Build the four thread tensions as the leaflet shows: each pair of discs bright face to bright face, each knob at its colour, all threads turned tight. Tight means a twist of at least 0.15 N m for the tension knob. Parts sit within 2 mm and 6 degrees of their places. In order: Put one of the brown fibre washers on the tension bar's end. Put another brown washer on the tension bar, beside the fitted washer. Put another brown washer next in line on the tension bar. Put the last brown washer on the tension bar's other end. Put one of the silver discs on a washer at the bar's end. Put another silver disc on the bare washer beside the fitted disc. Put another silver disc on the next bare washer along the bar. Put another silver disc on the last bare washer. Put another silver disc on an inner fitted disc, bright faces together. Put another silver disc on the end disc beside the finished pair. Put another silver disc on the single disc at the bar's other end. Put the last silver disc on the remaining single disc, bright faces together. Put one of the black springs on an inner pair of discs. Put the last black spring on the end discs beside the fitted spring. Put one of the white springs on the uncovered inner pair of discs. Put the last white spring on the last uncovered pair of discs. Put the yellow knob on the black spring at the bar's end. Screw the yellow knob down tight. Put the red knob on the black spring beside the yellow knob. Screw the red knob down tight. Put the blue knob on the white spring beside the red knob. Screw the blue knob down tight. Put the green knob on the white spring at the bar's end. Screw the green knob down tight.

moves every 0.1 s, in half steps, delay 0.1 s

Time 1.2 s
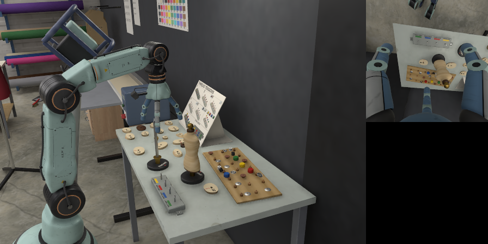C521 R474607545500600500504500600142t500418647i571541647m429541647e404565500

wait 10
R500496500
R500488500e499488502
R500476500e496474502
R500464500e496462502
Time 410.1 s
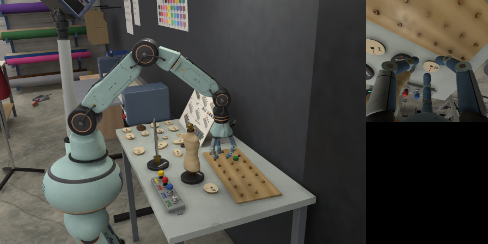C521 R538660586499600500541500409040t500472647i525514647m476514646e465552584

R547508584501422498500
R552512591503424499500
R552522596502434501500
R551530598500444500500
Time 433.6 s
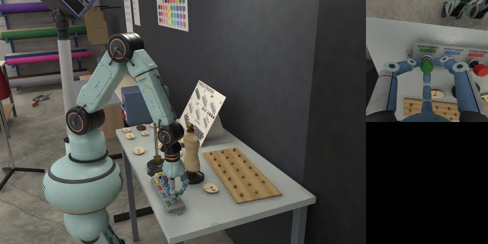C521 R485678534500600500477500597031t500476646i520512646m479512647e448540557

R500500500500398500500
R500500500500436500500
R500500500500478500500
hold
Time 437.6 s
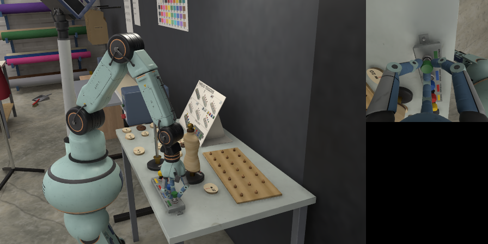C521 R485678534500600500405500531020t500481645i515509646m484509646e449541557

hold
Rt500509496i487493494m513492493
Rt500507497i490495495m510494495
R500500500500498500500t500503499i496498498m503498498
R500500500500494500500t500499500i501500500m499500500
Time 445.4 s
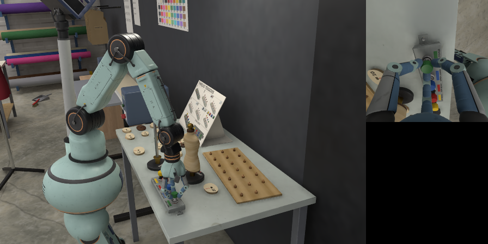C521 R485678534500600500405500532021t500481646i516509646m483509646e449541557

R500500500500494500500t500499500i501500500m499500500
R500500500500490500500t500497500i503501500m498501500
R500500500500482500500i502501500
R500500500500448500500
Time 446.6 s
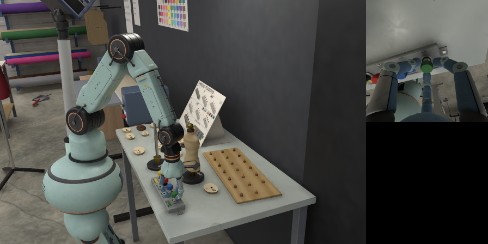C521 R485678534500600500483500401030t500477647i520511646m480511647e449541557

R500500500500392500500
R500500500500394500500
R500500500502394501500
R500500500502392501500
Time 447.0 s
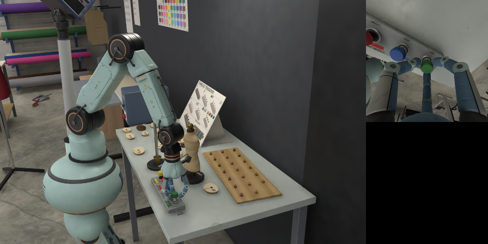C521 R485678534500600500559500419030t500477647i520511646m480511647e449541557

R500500500500390500500t500499500
R500500500500392500500
R500500500500394500500
R500500500502392501500
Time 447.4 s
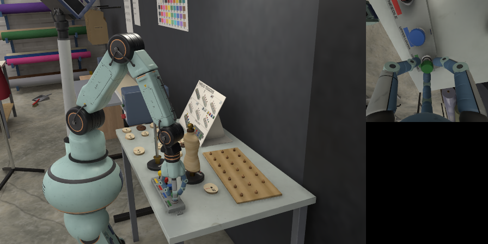C521 R485678534500600500597500477031t500476647i520511646m480512647e449541557

R500500500502392501500
R500500500500392500500
R500500500500394500500
R500500500500392500500
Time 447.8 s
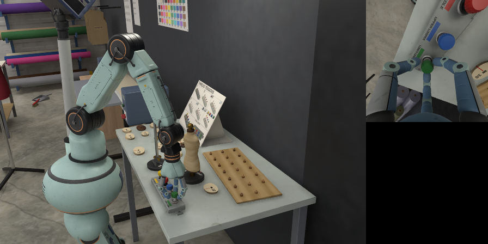C521 R485678534500600500578500563031t500476647i520511646m480512647e449541557

R500500500500392500500
R500500500500392500500
R500500500500392500500
R500500500500394500500
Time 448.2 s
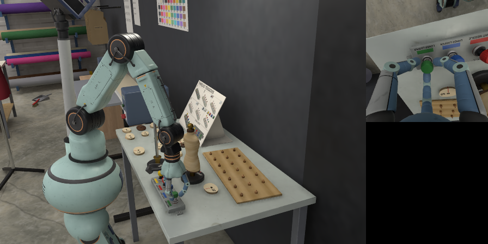C521 R485678534500600500508500600031t500476647i520511646m480511647e449541557

R500500500500394500500
R500500500502390501500
R500500500502400501500
R500500500500438500500
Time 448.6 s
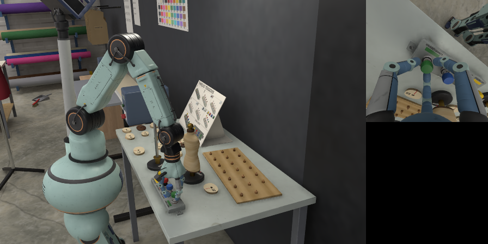C521 R485678534500600500438500578031t500476647i520511646m480511647e449541557

R500500500498478499500
hold
hold
R500500500500502500500t500506500i496498500m504498500
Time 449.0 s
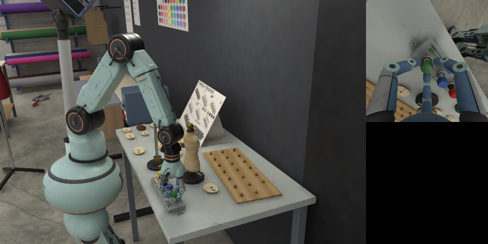C521 R485678534500600499434501576031t500476647i520511646m480511647e449541557

R500500500500504500500
R500500500500510500500t500506500i496498500m504498500
R500500500500520500500t500501500i496498500m501500500
R500500500500552500500t500509496i490495495m510494495
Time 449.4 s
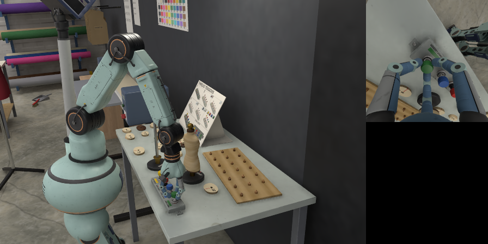C521 R485678534500600499441501581024t500480647i517510647m483511647e449541557

R499500502500588500500t500517491i480489488m520487488
R500500500500606500500t500521488i476486483m525485483
R500498500500608500500t500522488i474485482m526484482
R500498500500608500500
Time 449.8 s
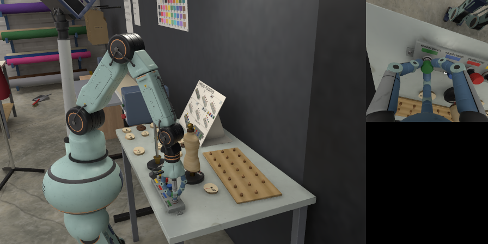C521 R485678534500600500519500598020t500482646i515509646m484510646e449541557

R500498500500606500500
R500498500500608500500
R500498500500608500500
R500498500500608500500
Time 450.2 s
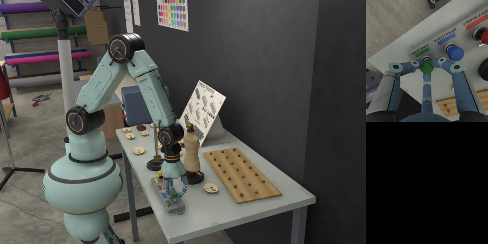C521 R485678534500600500584500554020t500483646i515509646m484510646e449541557

R500498500500606500500
R500498500500606500500
R500498500500608500500
R500498500500610500500
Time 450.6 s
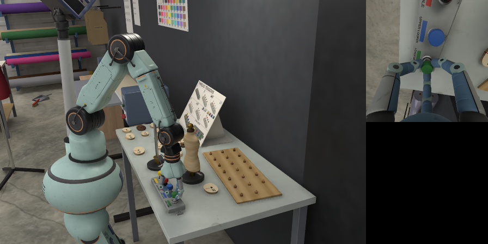C521 R485678534500600500599500487020t500482646i516509646m484510646e449541557

R500498500500608500500
R500498500500608500500
R500498500498608499500t500516492i480490488m518487488
R500498500498606499500t500515492i481491489m517487489
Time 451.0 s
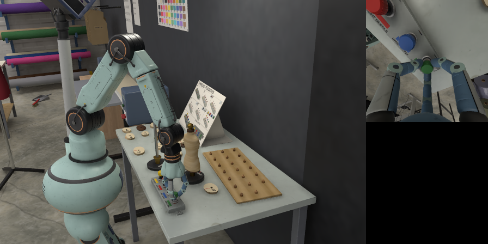C521 R485678534500600500559500419020t500482646i516508646m485510646e449541557

R500498500500608500500
R500498500500608500500t500516492i478493488m517484488
R500498500500604500500t500518491i474494486m518481486
R500498500500588500500t500520489i471494483m519478484
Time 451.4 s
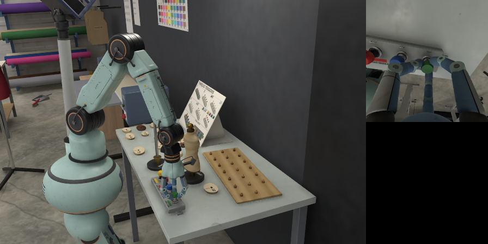C521 R485678534500600500475500403020t500483646i518504646m488513646e449541557

R500498500500570500500t500521488i469494482m519476483
R500498500500554500500i469495482
R500498500500546500500m518475483
R499498497500538500500i468496482m517474483
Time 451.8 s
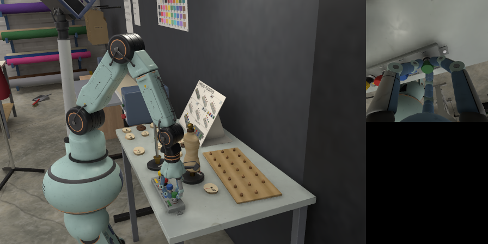C521 R485678534500600501441501420020t500483646i518504645m488514645e449541557

R499498497500532500500
R500498500498526499500t501521489i468498482m517473483
R498498499498522499500t501521489i467499482m516472482
R498498499500518500500
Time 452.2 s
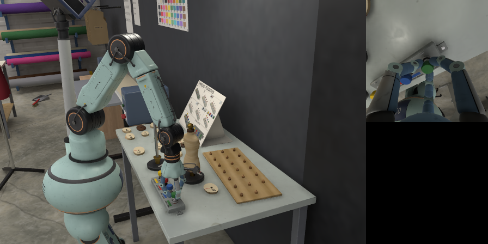C521 R485678534501600500428500430020t500483646i517504645m488514645e449541557

R498498499501516503500t501521489i468501483m516470482
hold
R496498502500504500500t501521488i470503484m516468481
hold
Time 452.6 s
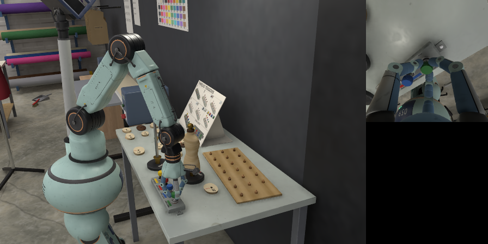C521 R485678533500600500424500435019t500483646i516503645m487514646e449541556

Rt501521488i470505484m516467480
Rt501517492i476502489m514475486
Rt500506498i493500497m506493497
Rt500499500i501500500m499500500
Rt500497500i502502500m497501500
Rt500495499i503503500m495501500
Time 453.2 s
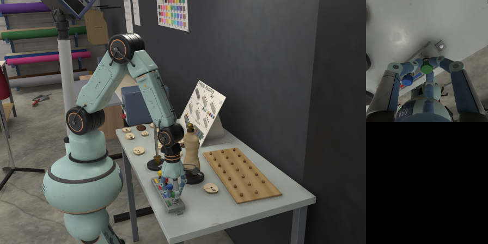C521 R485678534500600500424500435024t500480647i519503645m486515646e449541557

Rt500490499i507509500m489502500
Rt500492500i508510501m491500501
Ri505509501m493499501
R500498500t500499501i501504501
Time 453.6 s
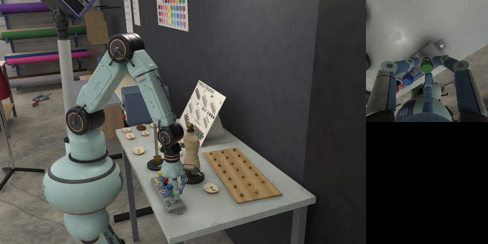C521 R485678534500600500423500436041t500471646i526513646m477516647e449541557

R500486500
R500470500
R500452500
R500438500
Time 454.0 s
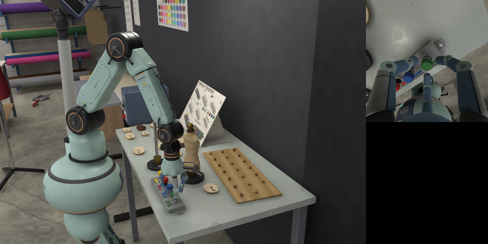C521 R485672534500600500423500436042t500471647i525514647m476515647e444537559

R500432500
R500428500
R497432501
R494440503
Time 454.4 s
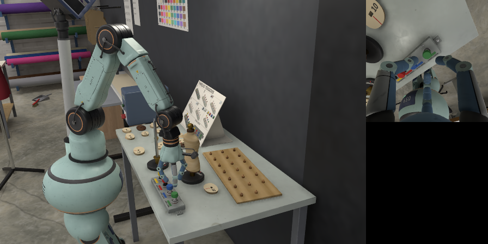C521 R485657534501600500424500436042t500471647i525514647m476515647e435530564

R486444508
R480448512
R474454513
R472456514
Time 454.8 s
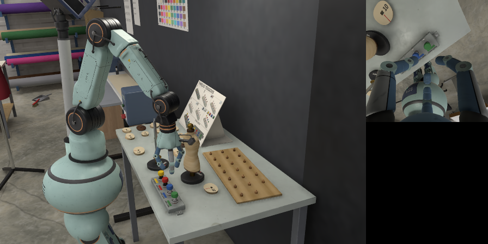C521 R480645536501600500424500436042t500471647i525514647m476515647e425525569

R467464518
R460472521
R460480521
R461488520
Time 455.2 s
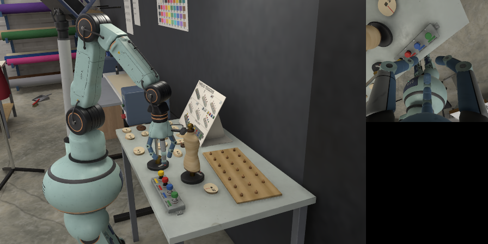C521 R472639540501600500424500436042t500471647i525514647m476515647e414522575

R470494517
R479498513
R490500506
hold
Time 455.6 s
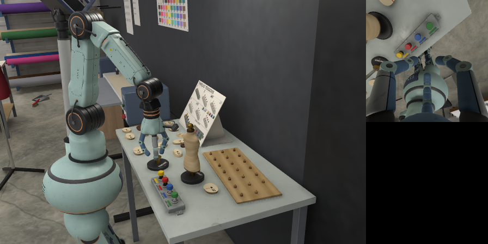C521 R467638543500600500424500436042t500471647i525514647m476515647e410521578

hold
R500500500
hold
hold
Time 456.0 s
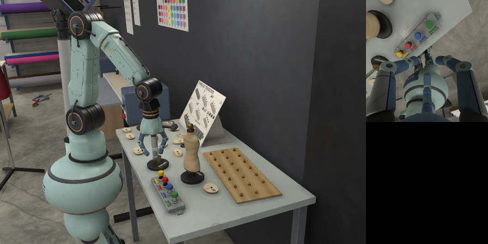C521 R467638543500600500424500436042t500471647i525514647m476515647e410521578

hold
hold
hold
hold
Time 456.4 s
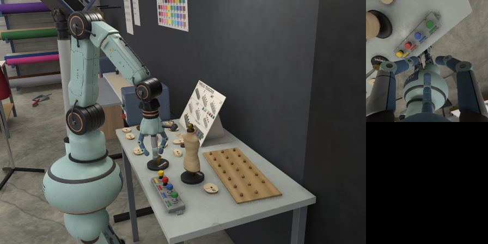C521 R467638543500600500424500436042t500471647i525514647m476515647e410521578

hold
hold
hold
hold
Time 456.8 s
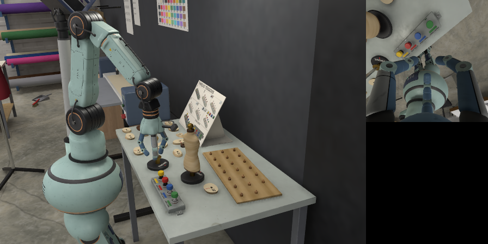C521 R467638543500600500424500436042t500471647i525514647m476515647e410521578

done
